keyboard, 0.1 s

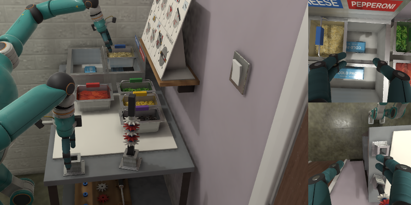R -225 641 751, 0 100 0, -19 0 98, 77, tips 0 -47 146, 12 46 147, -12 46 147. L -196 592 1533, 34 94 7, 20 0 -98, 63, tips 0 41 146, 12 -39 147, -12 -39 147. Base. Camera 1631, 3 51 86, 100 -5 0

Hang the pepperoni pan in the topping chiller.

R> x1 L> a6 r1 s22
